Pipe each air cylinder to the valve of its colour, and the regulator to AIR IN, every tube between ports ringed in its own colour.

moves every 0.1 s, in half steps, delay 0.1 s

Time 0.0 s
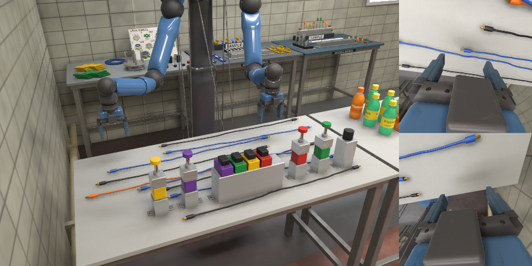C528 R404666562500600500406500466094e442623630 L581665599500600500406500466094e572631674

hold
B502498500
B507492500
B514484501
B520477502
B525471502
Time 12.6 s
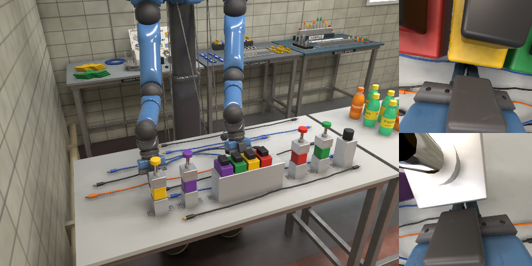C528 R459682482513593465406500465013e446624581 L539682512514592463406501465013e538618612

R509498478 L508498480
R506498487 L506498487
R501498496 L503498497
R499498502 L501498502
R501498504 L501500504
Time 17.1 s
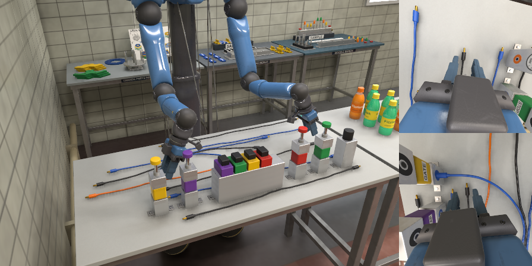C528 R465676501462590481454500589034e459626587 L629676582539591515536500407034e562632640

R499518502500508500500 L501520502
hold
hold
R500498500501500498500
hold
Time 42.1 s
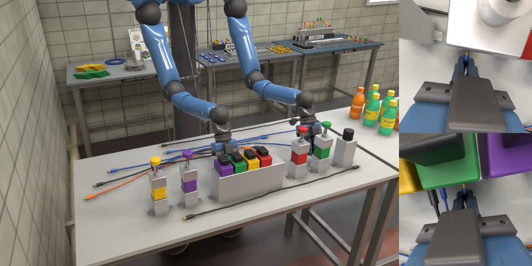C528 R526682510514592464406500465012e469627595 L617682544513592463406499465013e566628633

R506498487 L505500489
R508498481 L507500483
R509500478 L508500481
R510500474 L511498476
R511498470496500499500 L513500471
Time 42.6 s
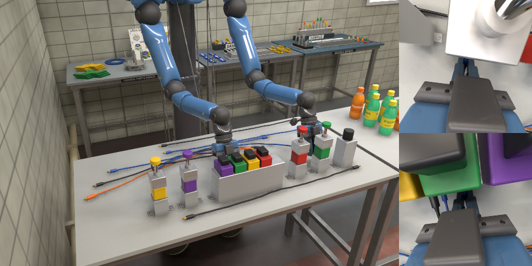C528 R526682509513593465406500465012e471625592 L617682543513592464406499465013e568627630

R513498464 L514500469
L512500474
hold
hold
R507500485 L506502487
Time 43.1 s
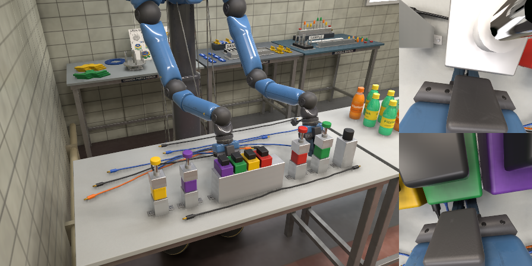C528 R526682508513593465406500465012e472624591 L618682542512593464406499465013e569625629

R504500495 L503502497
R500500500 L501502502497500497500
R499500504 L499502504
L499502504
hold
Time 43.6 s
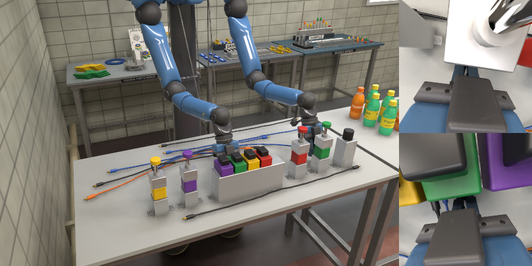C528 R526682508514592463406500465012e470626594 L618682542514592462406500465013e567628631

hold
R499500504500500500522 L499502504500500500521
R499500504
hold
hold
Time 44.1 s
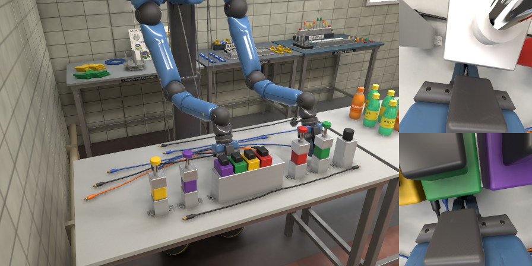C528 R526682508514592463406500465026e470626594 L618682542514591462406500465019e567628632

hold
hold
R497492503 L499490504
R494478513500504500500 L496476513500498500500
R486466525500512500500 L496466528500488500500
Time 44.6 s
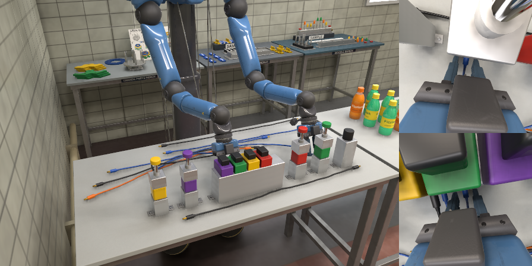C528 R526680509514592462406500466034e469627595 L617680544514592462406500465034e566629633

R474462538500524500500 L497462545500476500500
R461468545501534498500 L503470557500468500500
R452482548499536498500 L512484562500466500500
R447494549499536498500 L516494563500466500500
R446500546501536498500 L518498564500466500500
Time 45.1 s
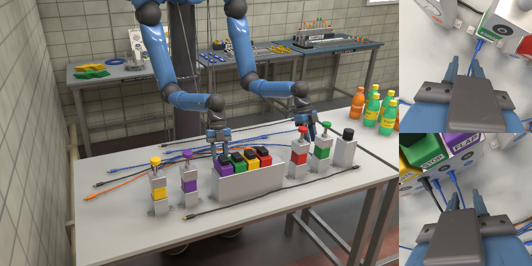C528 R515673522504591459400502495034e462633606 L619673559524591467420500440034e561633643

R446500546500536500500 L519500567500466500500
R446498546500536500500 L518500566500466500500
R446498548501536498500 L517498568500466500500
R446498548499536498500 L517498568501466498500
R446500548498536499500 L518498566501466498500
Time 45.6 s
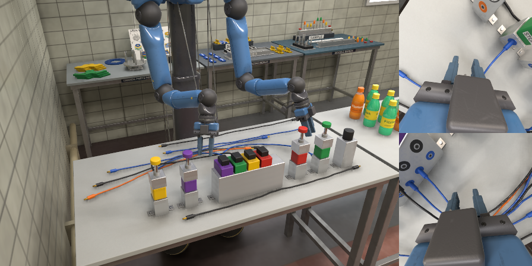C528 R500673535491591460405504530034e454637617 L625673577534591477444500417034e556636652

R446500548500536500500 L518498566500466500500
R446498548500538500500 L518500566500466500500
R446498548498536499500 L518500566501466498500
R445498550498536499500 L517498568502466499500
R447498551498536499500 L517498568500466500500
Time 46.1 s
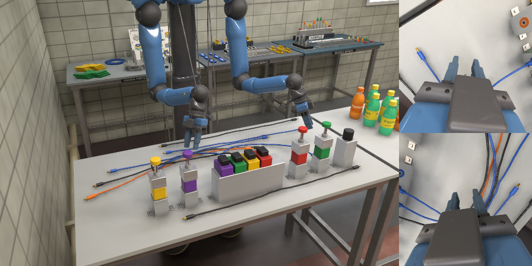C528 R485672549479591464421506561034e445638628 L630673596540591489474500403034e552637659

R447498549498536499500 L515498567500466500500
R446498548498536499500 L515498567500466500500
R445500550500536500500 L515498567501466498500
R447500551500536500500 L515500567502466499500
R447504549498536499500 L516504565502466501500
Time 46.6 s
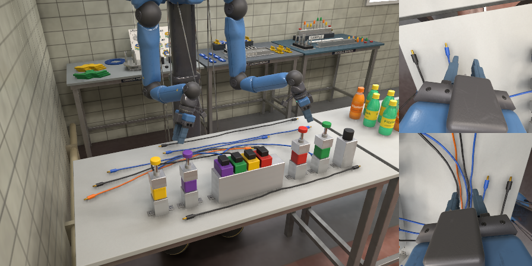C528 R470672563468591472447507584034e437638637 L634673615542591503507500400034e550638663

R450512547498536499500 L514512563500466500500
R462522536498530499500 L510522549501472498500
R482530518500520500500 L505530525501482498500
R494526505500510500500 L502526507500490500500
R500512500 L500514500
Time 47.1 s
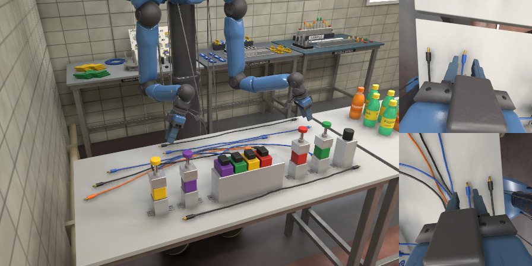C528 R462678571463590479468509594034e432637643 L636678625540591512529500404034e548638664

R500504500
hold
hold
hold
R500520500500504500493 L500518500
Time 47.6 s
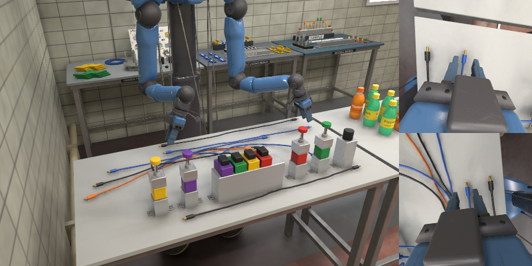C528 R462678571463590479468509594034e432637643 L636679625540591512529500404034e548638664

R501540498500506500492 L499538498500498500500
R501542498 L499542498
R501536498500502500500 L501536498
R500532500 L500532500
R499526502 L498526501
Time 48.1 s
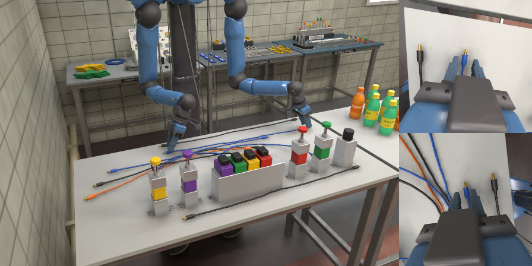C528 R462689570462590480471509595026e432637643 L636689625540591512530500405034e548638665

R499516502 L498514501
L500504500
hold
R500498500500500500474 L500498500500500500466
hold
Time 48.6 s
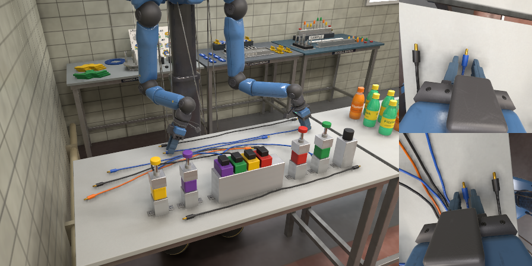C528 R462691570462590480471509595026e432637643 L636691625540591512530500404034e548638665

L500500500
R500500500
hold
hold
hold
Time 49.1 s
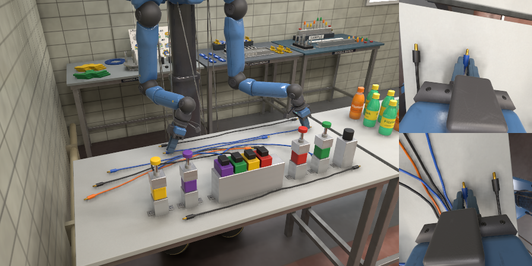C528 R462691570462590480471509595013e432637643 L636691625540591512530500404012e548638665

hold
hold
hold
R502486501500498500500 L498484499
R507470498500494500500 L495470496500502500500
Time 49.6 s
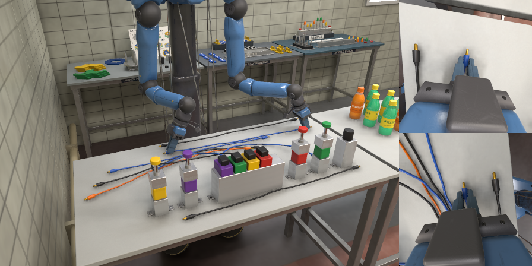C528 R462690570462590480470509595013e432637643 L636690625540591512530499404012e548638665

R510458488498482499500 L488458484498508499500
R514452475498470499500 L485450468498514499500
R519458460498464499500 L481452452496518499500
R521466446496462499500 L478460441496518499500
R521474439496462499500 L474468436496518499500
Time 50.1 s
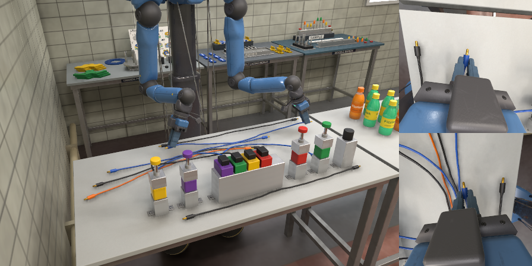C528 R466678562470590469446511583013e434637641 L631678615542590504517497402012e548638664

R522478440497462497500 L471472431496518501500
R522482440497464497500 L467476429494520500500
R521484439497464497500 L463478428494520500500
R521488439497462497500 L458480425494522500500
R521488439497462497500 L451480422494522500500
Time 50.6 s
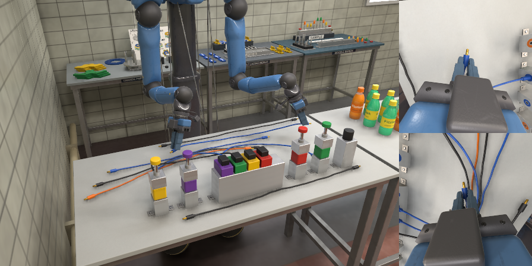C528 R472674545486590458420515559013e439638636 L622671595542590492498492400012e549638661

R521490439499464498500 L443482420494524500500
R520494441499464498500 L437484418494526500500
R517494445497466497500 L429486418493526502500
R513494450499470498500 L424486420495526503500
R511496455499472498500 L420486426495526503500
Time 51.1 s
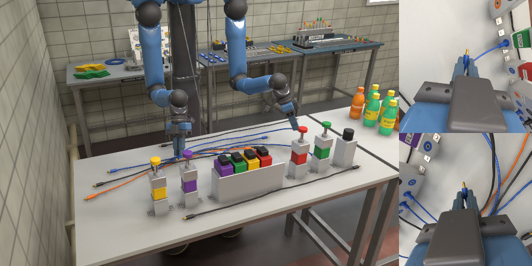C528 R477672529502589455406517529013e444638627 L603667572538590478474487404012e549637656

R510498461499476498500 L418486431493526502500
R509500465501480498500 L415486435493526502500
R507498469501480498500 L411488435495526503500
R504498472499482498500 L409488437495526503500
R502502473499484498500 L409490441495526503500
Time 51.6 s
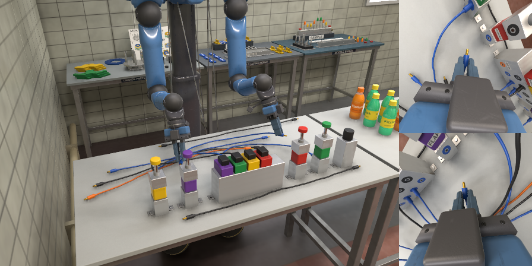C528 R479672519514589456402519509013e447638619 L579663554530589464452482414012e547636649

R503502478501486498500 L409492443495526503500
R500500479501488498500 L404492444494526505500
R500500479501488498500 L404494446496526505500
R500504481500488500500 L406496446497526503500
R500504481498488499500 L405502448496526505500
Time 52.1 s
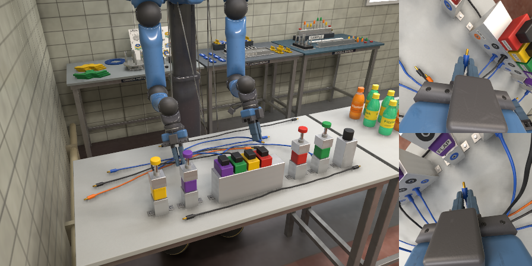C528 R479673513520589459402521497013e447637613 L552662538517588455433477429012e543634641

R501506482499488498500 L403508449496526505500
R500506481501486498500 L405514448496526505500
R500508481500486500500 L407522449496528505500
R501512482500486500500 L411534450498528506500
R501512482501486498500 L415544451498526506500
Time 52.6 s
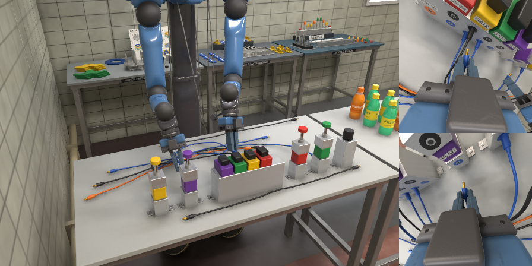C528 R480675507526588461404522484013e448635608 L526667524501587451418473449012e538630631

R502514480501484498500 L428548455499524504500
R504516478501484498500 L443550460499522504500
R509516478501482498500 L461544463499518504500
R509516478501482498500 L481536467497512503500
R508512480500488500500 L496522474498508501500
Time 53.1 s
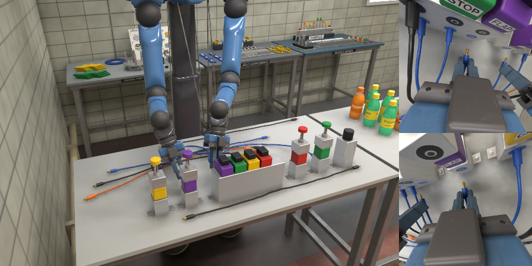C528 R481680501534588467408524469013e448633599 L511680513489586451411470466012e534624620

R507508483 L503512482499504502500
R504504493500498500500 L505504491
hold
R499498502
hold
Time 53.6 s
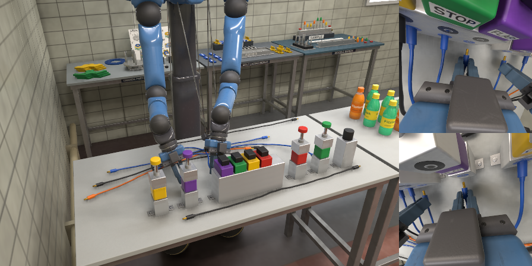C528 R482681499535588468409524466013e448632597 L512681510488586451411469467012e534622617

hold
hold
hold
R502498492 L502500492
R505498485 L504500487
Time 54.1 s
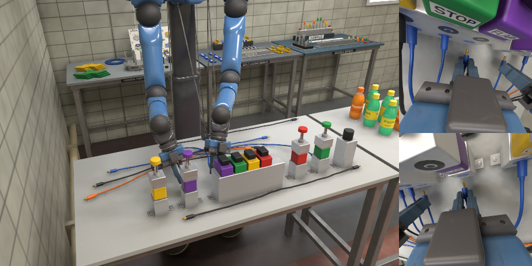C528 R482681498535588468409524466013e448632596 L512682510488586451411469467012e534622617

R505500483 L507500483
R505500483 L507500483
R507500485 L507498485
R506498487 L506498487
R505498491 L503498490
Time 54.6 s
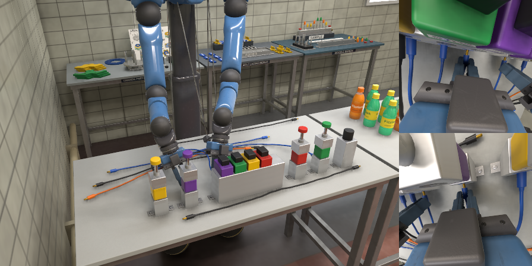C528 R483681494535588468409524466013e449630592 L513682506488586451411469467012e534619612

hold
hold
R503498489 L505498489
R507498483 L507498483
R508498480 L508498480
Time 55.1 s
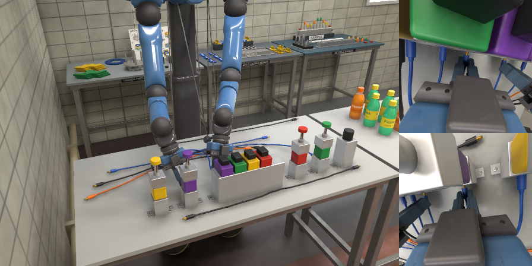C528 R484681493535589469409524466013e450629590 L514682505487587452411469467012e534617610

R510498474 L509498476
R511498470 L511500470
R512500468 L514500469
L510500474
hold
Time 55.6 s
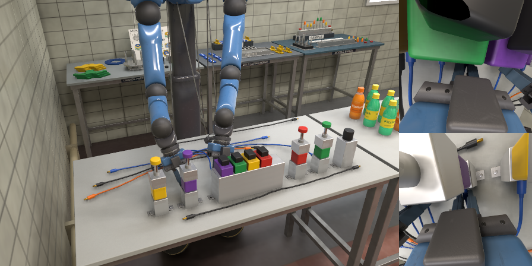C528 R484681492534589470409524466013e451627586 L514682503487587453411469467012e534614607

R510498474
hold
hold
R511498472 L513498471
R511498470 L514498469
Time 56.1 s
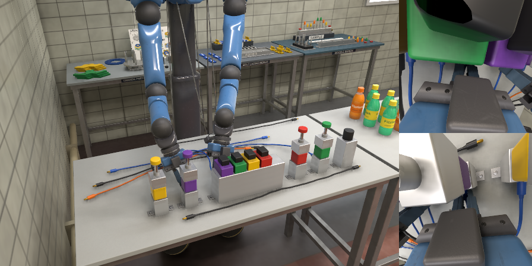C528 R484681491534589470409524466013e451626586 L514682503487587453411469467012e534614606

R512498468 L514498467
R512498468 L514500467
L514500467
hold
hold
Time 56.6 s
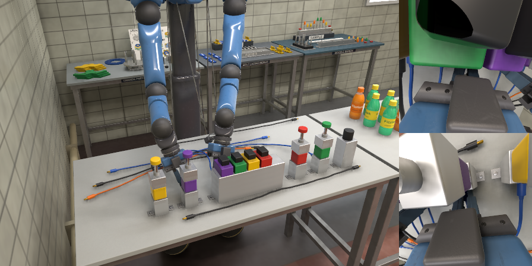C528 R485681491534589471409524466013e451626585 L515681502487588453411469467012e534612605

R508498481 L507500483
R504498493 L504500495
R502498499 L501500502
R501498502 L500502506
hold
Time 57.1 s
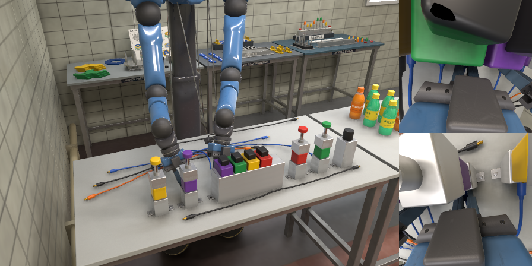C528 R485681491535589469409524466013e450628588 L515681502488586451411469467012e534617609

R502498501
hold
L500500506
hold
hold
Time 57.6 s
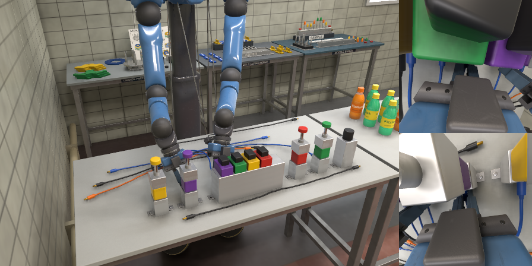C528 R485681491535588468409524466013e450628589 L515681502488586450411468467012e534617610

L499498502500500500500
hold
hold
hold
R501498504500500500521 L499498504500500500522
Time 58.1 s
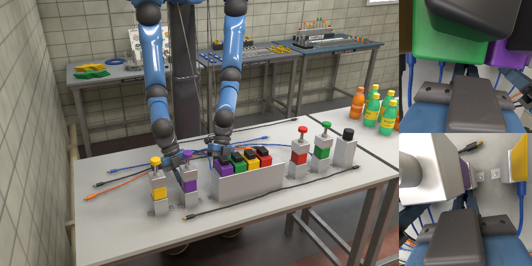C528 R485681491535588468409524466013e450628589 L515681502488586450411469467012e534617610

hold
hold
hold
hold
hold
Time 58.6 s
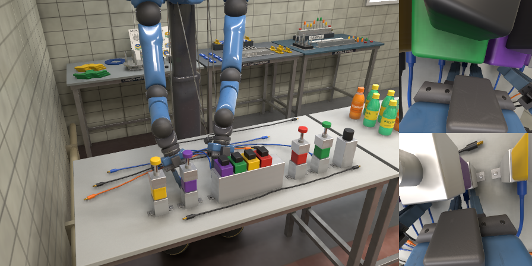C528 R485681491535588468409524466034e450628589 L514681503488586450411469467034e534617610

L500498500
R496488507500502500500 L497488510501498498500
R490472518502504501500 L494474521502496499500
R480448525503514505500 L496462532502490499500
R468430528504528507500 L507452540501480496500
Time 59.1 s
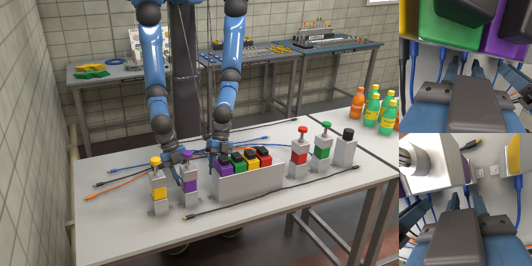C528 R482675495532589467407522471034e450630593 L514676507491587451412470463034e534620614

R458424527504534507500 L516454543502476494500
R449428522503534509500 L525462541502478494500
R438436517505536510500 L535470544502478494500
R430446516505536510500 L541476550504474495500
R421462520505536510500 L545484558504472493500
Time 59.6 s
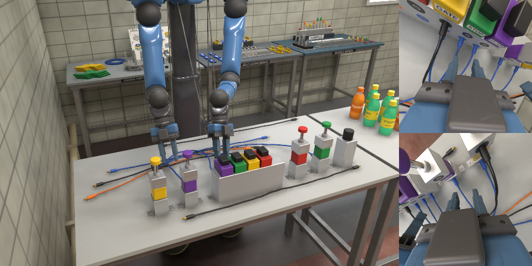C528 R467656501512592463401515504034e448632596 L522666520506588452421475444034e535627625

R414476522505536510500 L549488565504472493500
R410492521503536511500 L554494571506470494500
R409504518501536511500 L555502573506468494500
R411516517501534509500 L555508573506468494500
R412526513501534509500 L556512571507468496500
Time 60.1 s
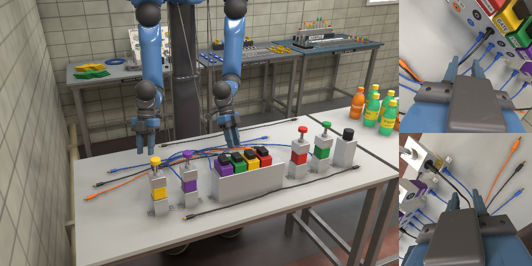C528 R443655507492593465407506537034e444633600 L536665539524589461440482422034e538633638

R413530511500536508500 L555514573507468496500
R413530511500536508500 L553516575508468494500
R413530511500536508500 L554514575510468495500
R413530511498536506500 L554514577509468497500
R414530509498536506500 L552514576509468497500
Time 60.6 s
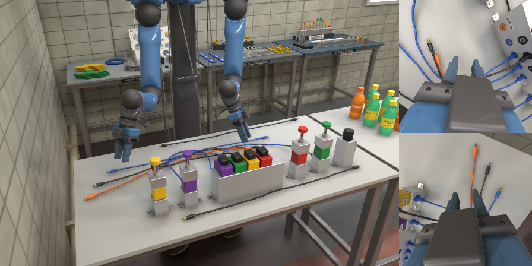C528 R418664510474592471426500567034e440634603 L551669560537590477466490407034e541636650

R414530507498536506500 L552514576511468497500
R421538505497536503500 L547520571511468499500
R429548506497536503500 L541530563511470499500
R455548503498526501500 L527534542507478498500
R483540501500514500500 L511534518504488499500
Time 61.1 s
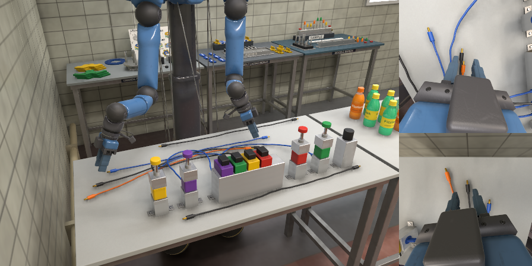C528 R399675511464591479451500587034e437633601 L563675577542591496492499400034e543638658

R498522501 L503524505
R500506500
L500502500500500500500
hold
L500498500
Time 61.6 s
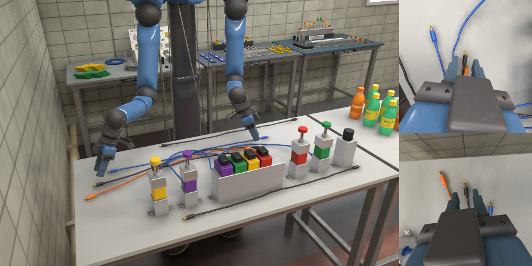C528 R398678511463591480452500588034e437633601 L563679578542591498495500400034e543638658

hold
hold
R502500499 L501498498
hold
hold
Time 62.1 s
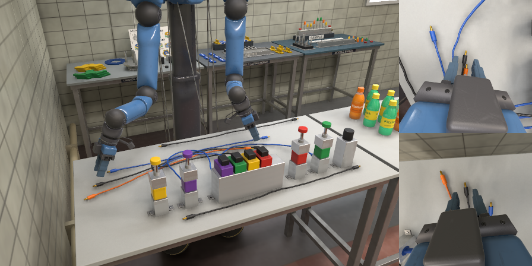C528 R398678511463591480452500588034e437633601 L563678577542591498494500400034e543638658

hold
R500520500499502502500 L507520498500500500490
R498540499 L513540498500500500487
R498544499 L513542498
R500536500 L507536498
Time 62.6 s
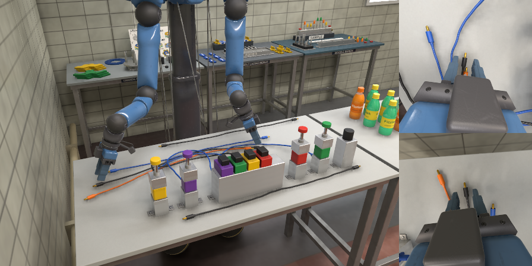C528 R398685511462590481453499588034e437633601 L566685577542591498495500400021e544638658

R500532500 L502532501
R499528502 L499528502
R499516502 L500516500
L500504500
hold
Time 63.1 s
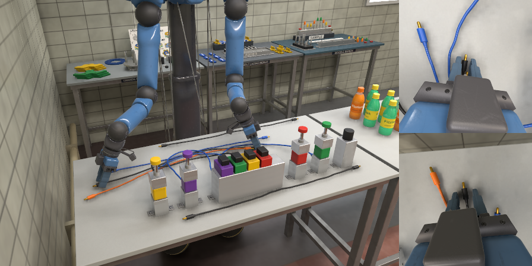C528 R398691511462590480453499588034e437633601 L566691577542591498494500400021e544638658

R502498501501500498488 L500498500500500500494
hold
hold
R498500499
hold
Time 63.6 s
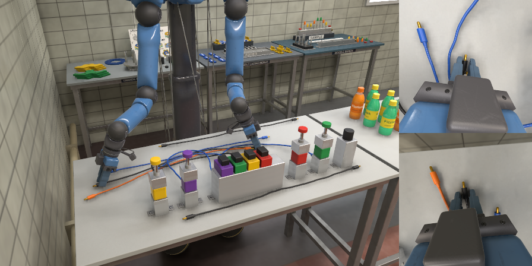C528 R398691511463591481453500588022e437633601 L566691577542591498494500400015e544638658

hold
L499500502
L494500500
L489500501
L487500500
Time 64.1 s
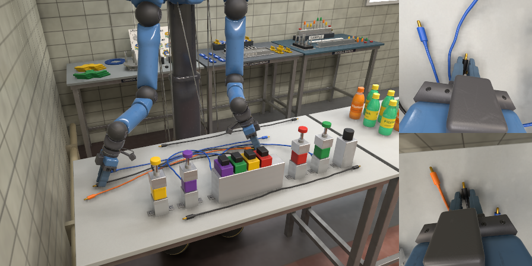C528 R398691511463591481453500588022e437633601 L565691577542591498495500400015e543638658

L487500500
L491500501
L498500501
hold
R500500500498500499478 L500500500500500500485
